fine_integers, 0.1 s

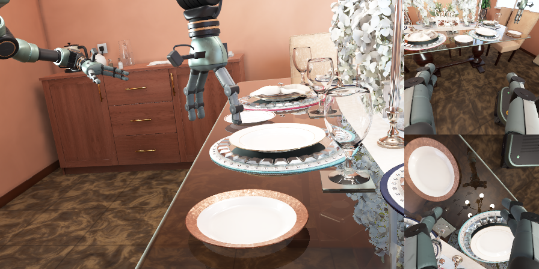R 355 -528 920, -1 -6 -100, -3 100 -6, 109, tips 0 -64 146, 12 62 147, -12 62 147. L 504 350 930, 31 -87 -37, -94 -35 2, 126, tips 0 75 145, 12 -74 147, -12 -74 147. Camera -81 -1136 1086, 53 81 -26, 81 -57 -11
35509,-52757,92004,417,-31256,866,10921,0,-6394,14591,1151,6237,14709,-1151,6237,14709,50416,35001,93039,17890,-12285,11916,12610,0,7516,14544,1151,-7410,14652,-1152,-7410,14652

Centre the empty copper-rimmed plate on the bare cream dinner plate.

34495,-53010,91496,954,-30970,2291,9463,0,-5694,14591,1151,5137,14709,-1152,5137,14709,50416,34995,93042,17884,-12289,11929,12610,0,7516,14543,1151,-7410,14652,-1151,-7410,14652
